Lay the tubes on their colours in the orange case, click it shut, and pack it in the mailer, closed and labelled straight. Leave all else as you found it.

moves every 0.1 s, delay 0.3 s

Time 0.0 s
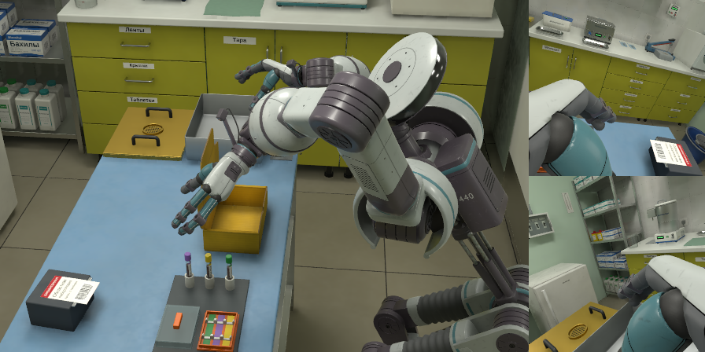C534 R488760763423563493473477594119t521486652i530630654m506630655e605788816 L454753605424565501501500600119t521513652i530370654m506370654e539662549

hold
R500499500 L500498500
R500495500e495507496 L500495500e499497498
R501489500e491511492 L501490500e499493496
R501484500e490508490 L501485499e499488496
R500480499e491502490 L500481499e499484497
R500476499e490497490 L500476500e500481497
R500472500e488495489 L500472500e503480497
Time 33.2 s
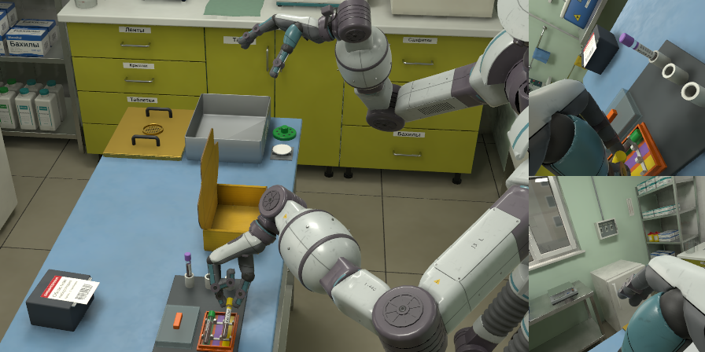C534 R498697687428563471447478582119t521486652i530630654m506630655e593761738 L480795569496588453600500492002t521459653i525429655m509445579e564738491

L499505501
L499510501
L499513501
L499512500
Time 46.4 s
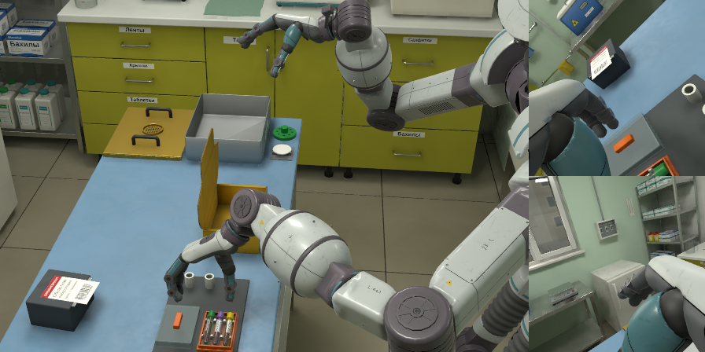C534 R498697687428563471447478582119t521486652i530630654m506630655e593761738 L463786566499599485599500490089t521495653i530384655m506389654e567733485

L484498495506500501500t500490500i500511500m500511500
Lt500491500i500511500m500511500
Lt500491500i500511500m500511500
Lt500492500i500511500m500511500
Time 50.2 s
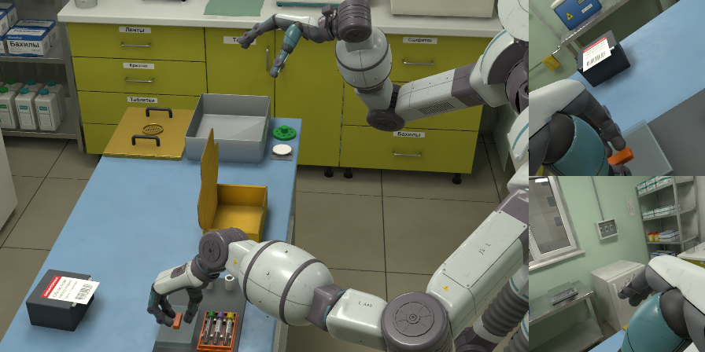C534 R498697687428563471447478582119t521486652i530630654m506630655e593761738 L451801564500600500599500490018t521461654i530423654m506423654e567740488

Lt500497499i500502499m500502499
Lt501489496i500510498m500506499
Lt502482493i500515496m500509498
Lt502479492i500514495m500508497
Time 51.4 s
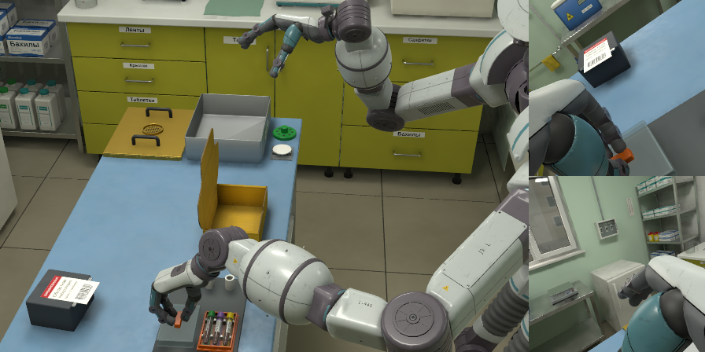C534 R498697687428563471447478582119t521486652i530630654m506630655e592761738 L452794564499600500599501490008t521455653i529427654m506427654e567738487

L544499493e523494474
L536503495e520496480
L527508497e515500487
L514505499e507499494
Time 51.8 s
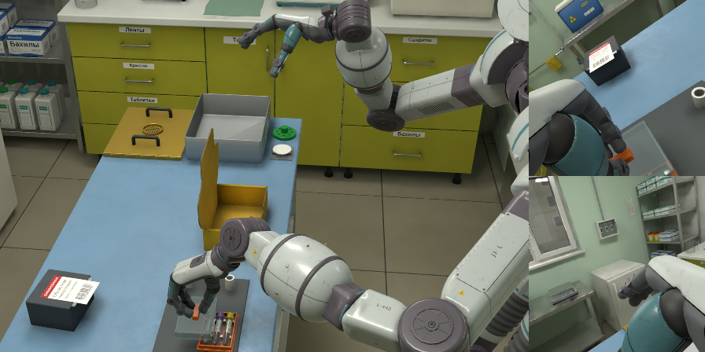C534 R499697687428563470447478582119t521486652i530630654m506630655e593761738 L469792561499600500599501490008t521455653i529427654m506427654e575736478

hold
hold
hold
hold
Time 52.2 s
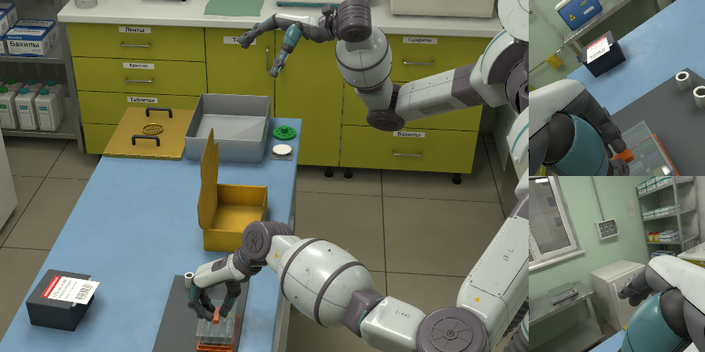C534 R498697688428563471447478582119t521486652i530630654m506630655e593761738 L474795561500600500599500490008t521455653i529427654m506427654e579735474

L500502499500501500500
L500503499500503500500
L500505499
L499506500
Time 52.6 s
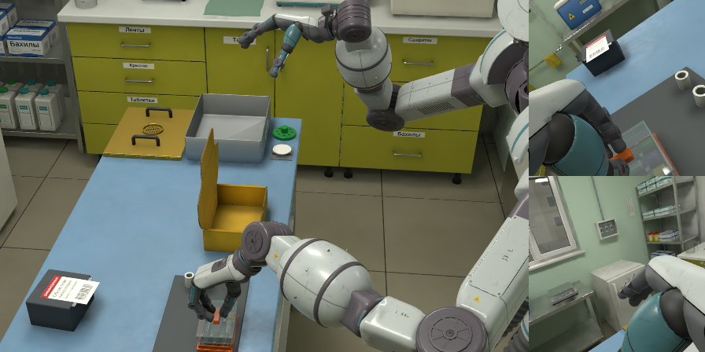C534 R498697687428563471447478582119t521486652i530630654m506630655e593761738 L474795561500600500599500489008t521455653i529427654m506427654e579735474

L500507501
L500506501
L500505500
L500505500
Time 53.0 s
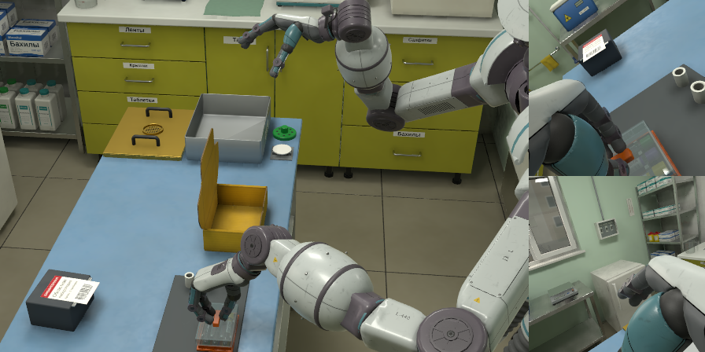C534 R498697687428563471447478582119t521486652i530630654m506630655e593761738 L474797561500600500599500487008t521455653i529427654m506427654e580736474

L500505500
L500506500
L500505500
L500500500t501479492
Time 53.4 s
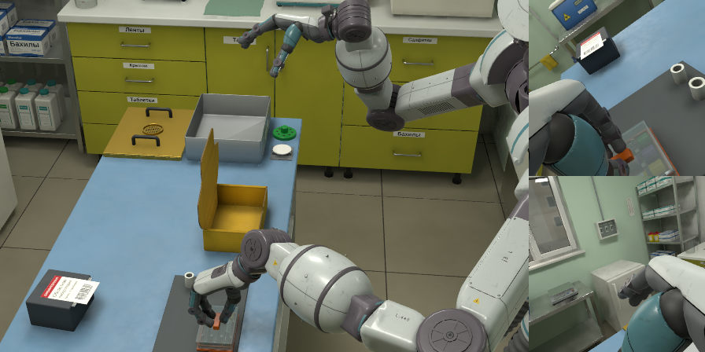C534 R498697687428563471447478582119t521486652i530630654m506630655e593761738 L474800561500600500599500487008t521455653i529427654m506427654e580737474

hold
hold
hold
hold
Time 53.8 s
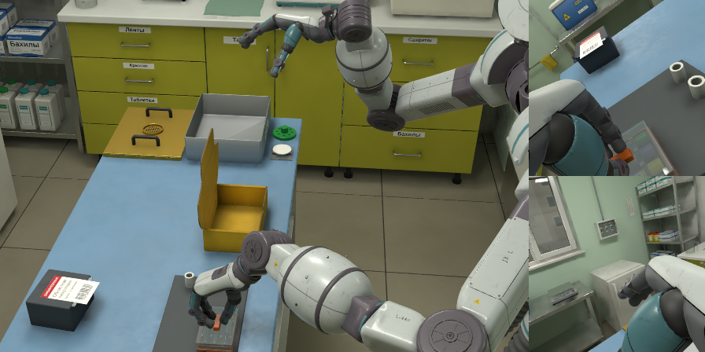C534 R498697687428563471447478582119t521486652i530630654m506630655e593761738 L474800561500600500599500487008t521455653i529427654m506427654e580737474

hold
L500503500
L500505500
L500507500
L500509500
L500512499
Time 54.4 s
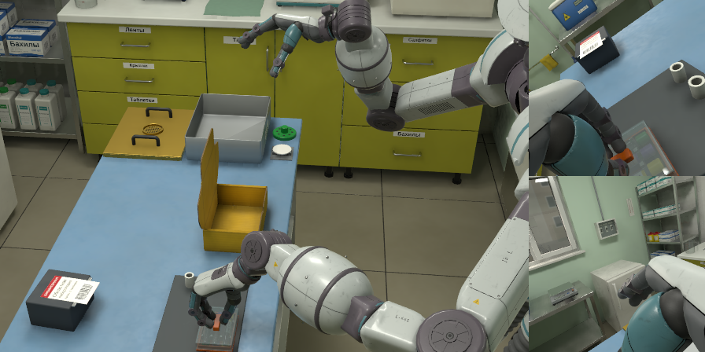C534 R499697687428563471447478582119t521486652i530630654m506630655e593761738 L474800561500600500599500487008t521455653i529427654m506427654e580737474

L500514499
Lt503479492i500514495
hold
hold
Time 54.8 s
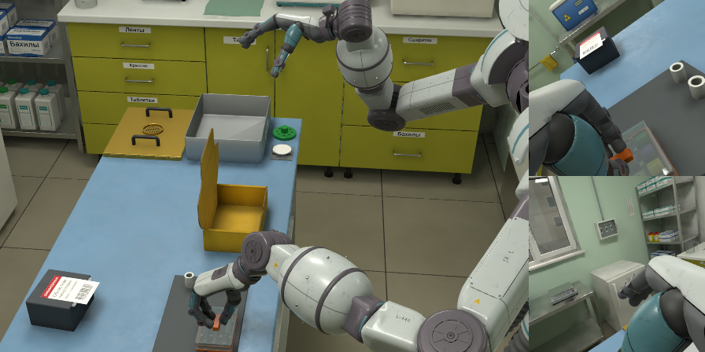C534 R499697688428563471447478582119t521486652i530630654m506630655e593761738 L474800561499600500599501487008t521455652i529427654m506427654e580738475

hold
R498509503500496499500t500503501i500497501m500497500 L500498499
R498520506500492497500t500506501i500493501m500493500 L501482500
R499528510500488496500t500510501i500490501m500490500 L501464505
R502529511500487496500t500511501i500490500m500489500 L502453513500500501500e492484500
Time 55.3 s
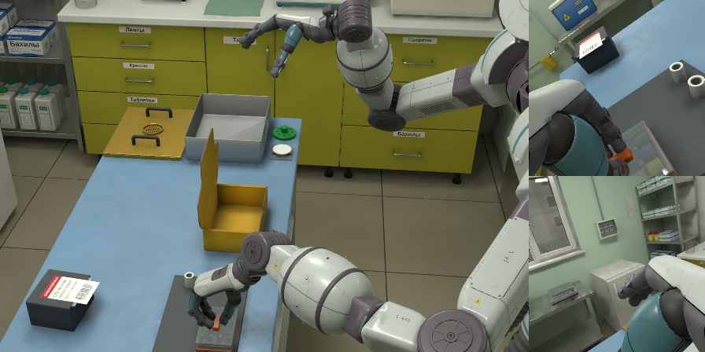C534 R499697688428563470447478581119t521486652i530630654m506630655e594762738 L474800561500600501599500487008t521455652i529427654m506427654e580738475

R503534513499486496500t500511500i500491500m500489500 L507463529e485491509
R502538513499485495500t500510500i500490500m500489500 L510478545e480501519
R499540513500484495500t500510500i500490500m500489500 L511489554e476509527
R498539513500484495500t500510500i500490500m500489500 L510492556e475510530
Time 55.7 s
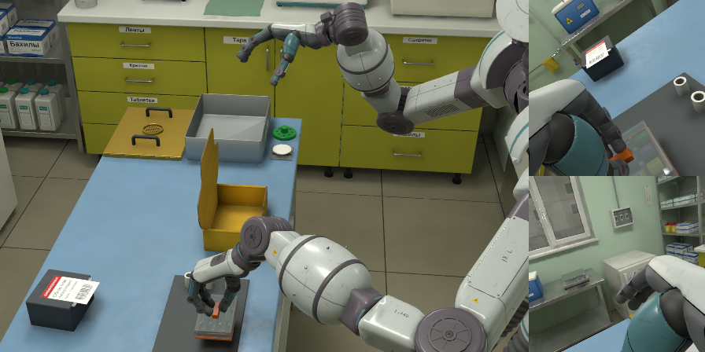C534 R499711691440567458431482570096t522500654i530616655m506617654e607768744 L475785566499600501599501487008t521455652i529427654m506427654e577733475

R499541513499485495500t500511500i500490500m500489500 L511495556e475511533
R501538513499485495500t500510500i500489500m500489500 L511493557500501500500e474509535
R501538512499485495500t500509500i500489500m500489500 L510493557e474508538
R500539512500484494500t500509500i500489500m500489500 L509497557e475509541
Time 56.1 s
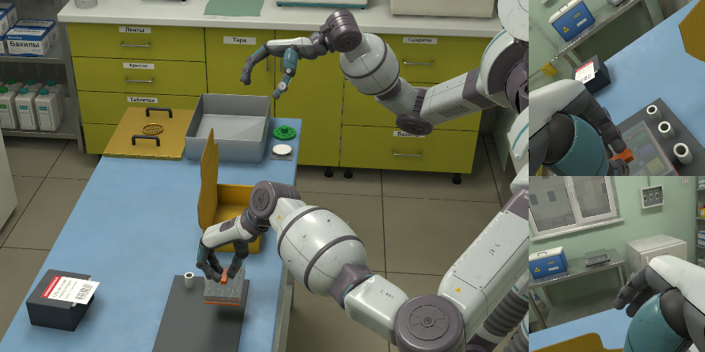C534 R500725695453571447417487555073t522511654i530605655m506605654e622771749 L479782586500600500599500487008t521455652i529427654m506427654e567737487

R499540512500484495500t500509500i500489500m500489500 L506497557e475509544
R499539512500485495500t500509500i500489500m500489500 L504498557e476507546
R500541512499485495500t500510500i500494500m500495500 L503500557e477507548
R500538511499485495500t500501500i500498500m500499500 L502498558e479505550
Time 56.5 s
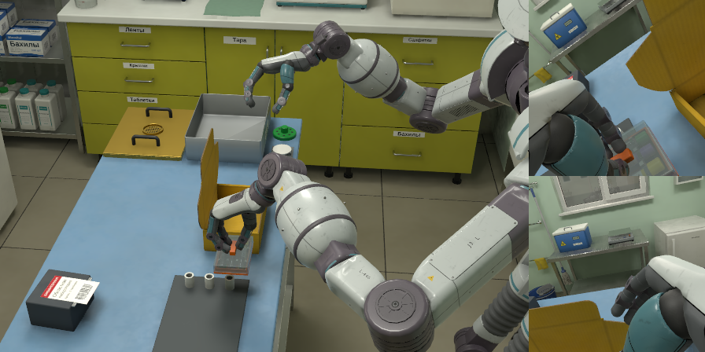C534 R501742700474574438406494533045t522523654i530589655m506589655e630771753 L483779612500600501599501487008t521455652i529427654m506427654e557741503

R500539511500485494500t500508498i500492498m500496499 L502500557e481504551
R499537511500485495500t500501500i500498500m500498500 L501500557e483503552
R499534510500486495500t500504500 L499499557e486501552
R500532508500488496500t501509498i500495499m500498499 L500500555e488501551
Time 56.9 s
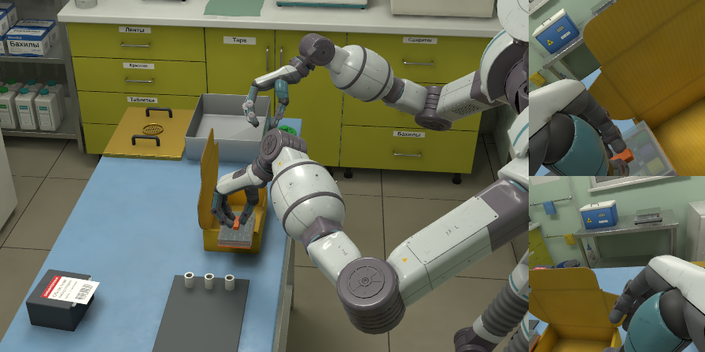C534 R502759704493575434401502512031t522530653i530582655m506583654e632771754 L484779636500600500599500486008t521455652i529427654m506427654e548743524

R500525507500490497500t500501500i500501500m499500500 L501500546e492500542
R500520506500492497500t499500500m500500501 L501500534e495500531
R500510503t499497501m500501501 L500499518
hold
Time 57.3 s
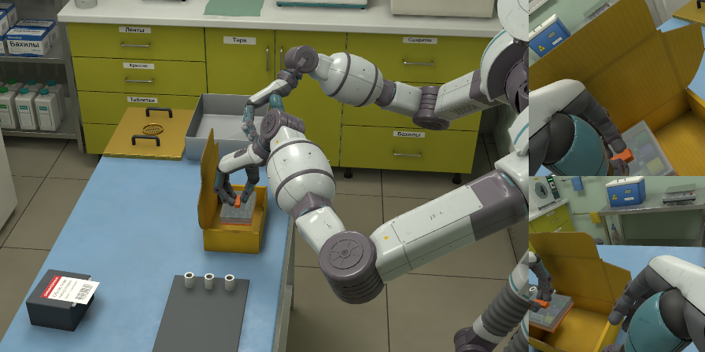C534 R502770708508574434400507495021t522537652i530578654m506580654e629771753 L484779656500600500599500486008t521455652i529427654m506427654e543743544

R501501499
hold
hold
hold
